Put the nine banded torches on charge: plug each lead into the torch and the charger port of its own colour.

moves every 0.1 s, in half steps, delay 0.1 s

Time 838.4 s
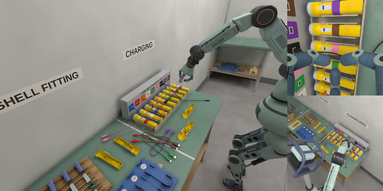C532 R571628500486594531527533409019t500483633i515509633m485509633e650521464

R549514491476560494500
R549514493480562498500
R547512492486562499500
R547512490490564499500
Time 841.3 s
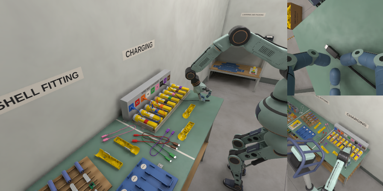C532 R614663489555583494417555509019t500483633i515509633m485509633e633545475

R506522501
R502516500
hold
R502508500i499502501
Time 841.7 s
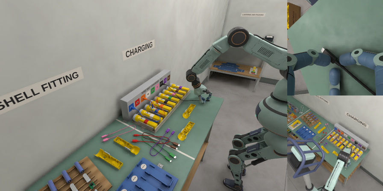C532 R615666489555584494417555509018t500483633i515507632m485507632e633546475

hold
Rm501502501
Rt500505500i495500501m505500501
hold
Rt500505500i495499500m505499500
Rt500505500i495499500m505499500
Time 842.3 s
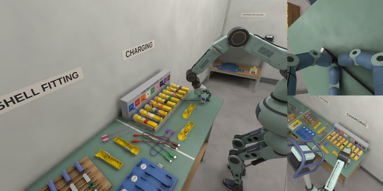C532 R615666489554584494417554509011t500487633i513505633m487505633e633546475

Rt500504500i495499500m505499500
Ri495499500m505499500
Rt500500499i499501500m501501500
Rt500502498i496500497m504499497
Rt500503498i494499496m505499496
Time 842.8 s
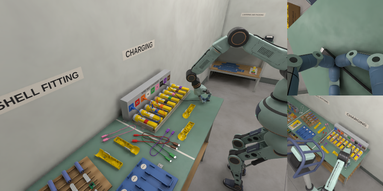C532 R615666489555584494417555509004t500490632i510503633m491503633e633547475

hold
Rt500503499i493499496m506498496
Ri493498495m507498495
Rt500504498i492498494m508497494
R502504500i491497494m509497494
R502500500i490497493m509497493
R502494500t500505497m509496493
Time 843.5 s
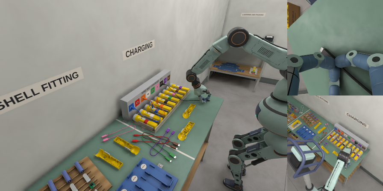C532 R615666489555584494417555509002t500492631i509503632m492503632e633547475

R502484500i490496492m510496492
R500476500t500505497i489495492m511495492
R500472500t500506497
R500472500i488494491m512494491
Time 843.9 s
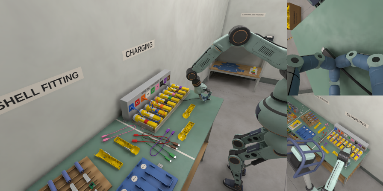C532 R615662489555583494417555509001t500493630i509504632m492504632e634543475

R500476500t500507496i487494490m513494490
R500480500t500507495i486493489m514493489
hold
R500496500
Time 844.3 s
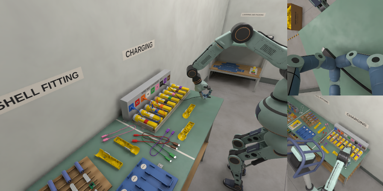C532 R615657489555583494417555509000t500494631i509504633m492504633e636541474

hold
R500500500
hold
hold
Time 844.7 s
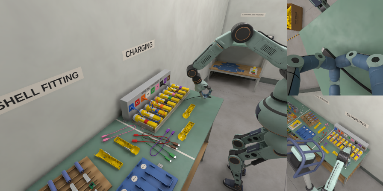C532 R615657489555583494417555509000t500494631i509503633m492504633e636541474

hold
R486478499501502506500
R470454497502506516500
R456432496503512528500
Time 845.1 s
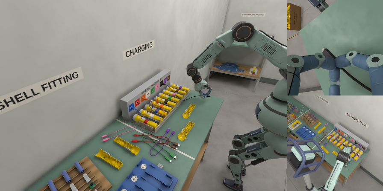C532 R613654489552585494415552510000t500494631i509503633m492504633e637539474

R446420495505516537500
R431420491508520547500
R417430488511524555500
R405450487515524558500
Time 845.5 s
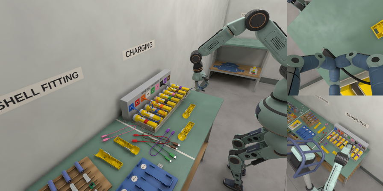C532 R598638487522597494406523524000t500494631i509503633m492504633e647525470

R399470486519524558500
R397488486523524556500
R399498486523524554500
R413504486520518546500
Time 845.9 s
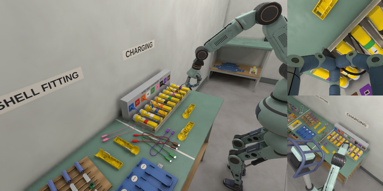C532 R575632485480598509412478542000t500494631i509503633m492504633e654517464

R429504487517514536500
R443504489513512527500
R453504491512510523500
R455504492512508521500
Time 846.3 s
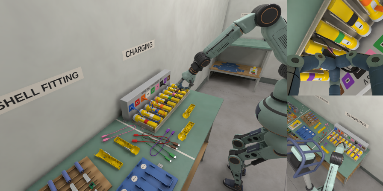C532 R559632483458588524426452547000t500494631i509503633m492504633e650519460

R452502493512508519500
R438502492516510522500
R425504491518512526500
R413510490518512526500
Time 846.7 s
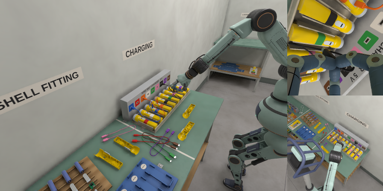C532 R547633481447577536438436545000t500494631i509503633m492504633e644524457

R412520496516510522500
R433536504511506513500
R459546510
R479542510
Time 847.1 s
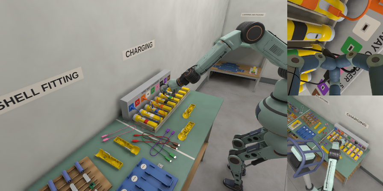C532 R531638481441567546449425542000t500494631i509503633m492504633e633537453

R489530509
R496514504500500502500
R498504502
hold
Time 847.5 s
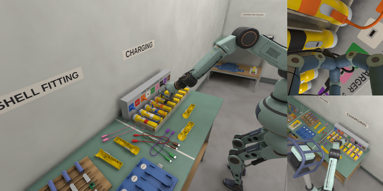C532 R528644483440566546450425542000t500494631i509503633m492504633e629543453

hold
hold
hold
hold
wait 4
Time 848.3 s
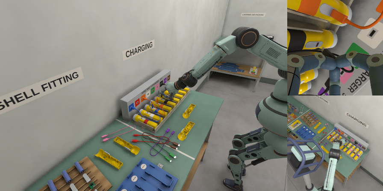C532 R528644483440566546450425542000t500494631i509503633m492504633e629543453

hold
hold
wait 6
R505506492500502502500
R507510487500504504500
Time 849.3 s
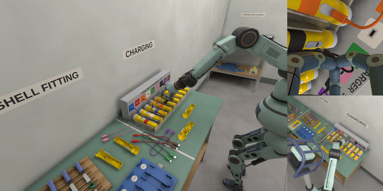C532 R528644483440566546450425542000t500494631i509503633m492504633e629543453

R505510490
R500508500
R499506506
R497506508
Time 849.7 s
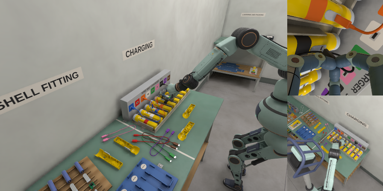C532 R529646481440565547452424543000t500494631i509503633m492504633e628544453

R497506508
R497508508
R500512504
R500514500
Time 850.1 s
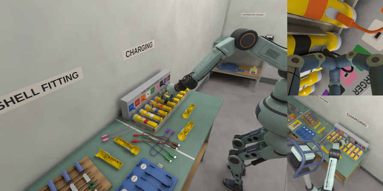C532 R529647483440565547452424543000t500494630i509503633m492504633e628545453

R500514498
hold
hold
hold
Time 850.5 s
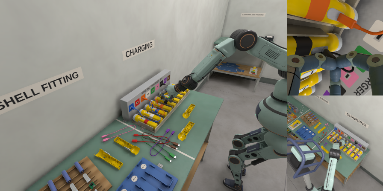C532 R529648483440564547452424543000t500494630i509504633m492505633e628546453

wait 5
R500512500
R500516500
R500520500
R500524500
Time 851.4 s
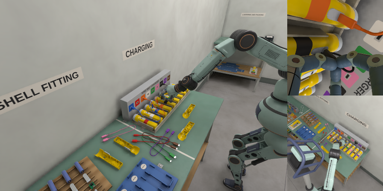C532 R529648483440564547452423543000t500495630i509505633m493506632e627546453

R500526502t500506496
R500526502
R502526502
R500522502i485491489
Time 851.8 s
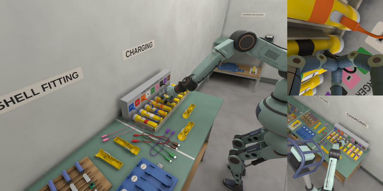C532 R529649483439564547453423543001t500496629i509506633m493507632e627547453

R500516502
R500508502
R500502502
R500496502
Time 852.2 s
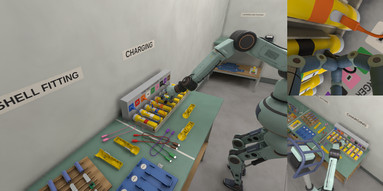C532 R529649483440565547452424543000t500496630i509505633m493507632e627547453

R500496502
hold
hold
hold
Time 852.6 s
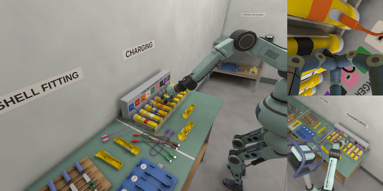C532 R529649483440565547452424543000t500494631i509504633m493505633e627546453

hold
hold
hold
hold
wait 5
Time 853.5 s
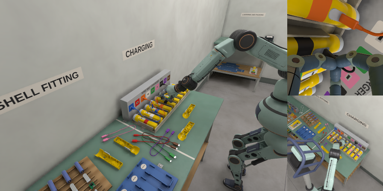C532 R529649483440565547452424543000t500494631i509504633m493505633e627546453

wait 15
Ri486493489
Rt500500498i493497493m506496494
Rt500492501i502503498m497501498
Rt500489502i506505499m493504500
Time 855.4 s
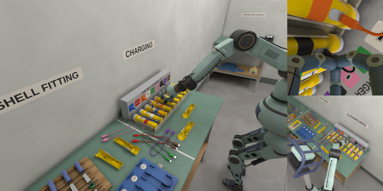C532 R529649483440565547452424543000t500494631i509503633m493505633e627546453

Ri507506501m492505501
Ri505504501
Ri502501501m498501501
hold
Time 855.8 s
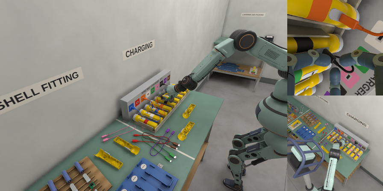C532 R529649483440565547452424543018t500483632i515509633m485509633e627546453

R507492495
R522476482
R535462473496498496500
R539458472489494487500
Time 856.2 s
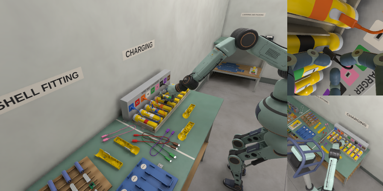C532 R531646481440565547452424543019t500483633i515508633m485508633e629543453

R537462473484488478500
R530466479482486476500
R526472484484486478500
R523474486486486481500
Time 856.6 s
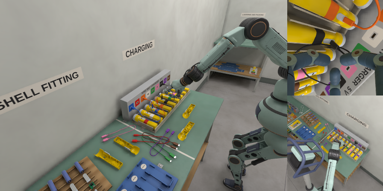C532 R540637475447578534437437546018t500483633i515508633m485508633e638530454

R525474490488486481500
R528476497488484481500
R532476505488480479500
R539476514488478477500
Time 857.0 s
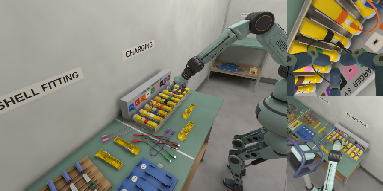C532 R546632473456587521424452543018t500483633i515508633m485508633e643524456

R548476525489470471500
R555476539489460467500
R561476552491452465500
R569474561493446463500
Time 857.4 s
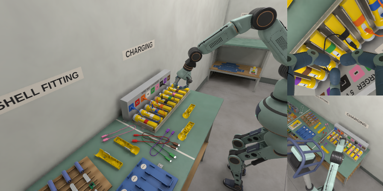C532 R556627478470595506409470528018t500483633i515508633m485508633e647522461

R572472563499440466500
R574474567503438468500
R574474569507438469500
R574474569511438469500
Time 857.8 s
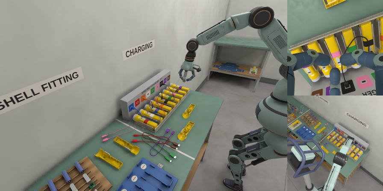C532 R572622491494600497401493486018t500483633i515508633m485508633e650522468

R572474567517440467500
R572472567521444466500
R570472565526448464500
R565476560529456467500
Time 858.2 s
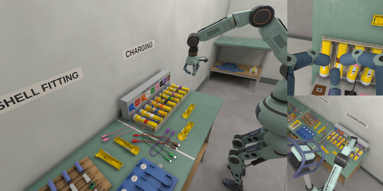C532 R588615506516598509419518445018t500483633i515508633m485508633e653520470

R557478552531464471500
R550480543529472475500
R539484536524480480500
R526490527519488486500
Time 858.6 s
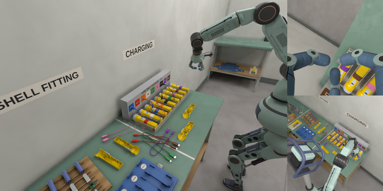C532 R603610519531588537445548432018t500483633i515508633m485508633e656516468

R515492515513494491500
hold
hold
hold
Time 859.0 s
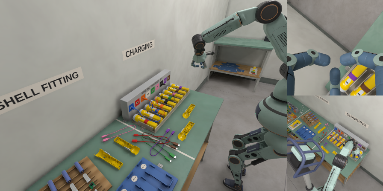C532 R605608522533583545451556433018t500483633i515508633m485508633e657516467

hold
B500502500
B500505500
B499507500
B499510500
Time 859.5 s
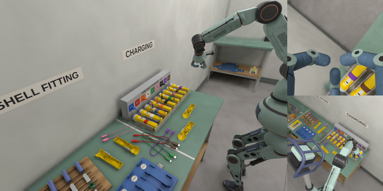C532 R605608521533583545451556433018t500483633i515508633m485508633e656516467

B499512500
B498514500
B498516500
B498519500
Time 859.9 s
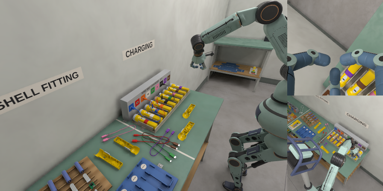C532 R602608517533583545451556433018t500483633i515508633m485508633e654516462

B498521500
B498523500
B498525499
B497527499
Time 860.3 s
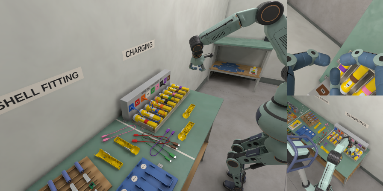C532 R598608509533583545451556433018t500483633i515508633m485508633e649516454

B497528500
B497530500
B497532500
B496533500
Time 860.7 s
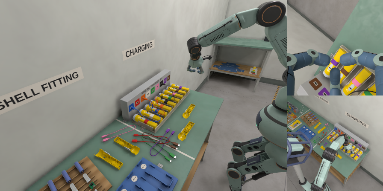C532 R591608498533583545451556433018t500483633i515508633m485508633e643516443

B496534500
B497535500
B497537500
B496538499
